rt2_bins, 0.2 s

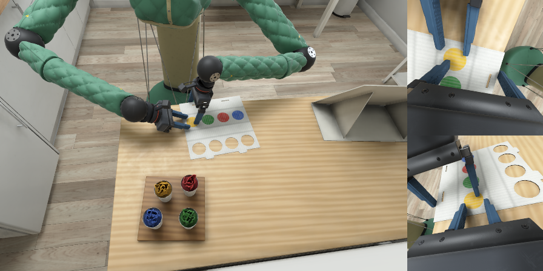R 663 241 16, -33 77 -55, 92 40 0, 40. L 599 260 14, 14 -22 -97, -92 -40 -4, 109. Camera 1150 371 724, -53 -6 -85, -19 98 5

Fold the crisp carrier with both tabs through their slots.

0 128 128 128 128 128 128 162 130 130 129 128 128 128 0
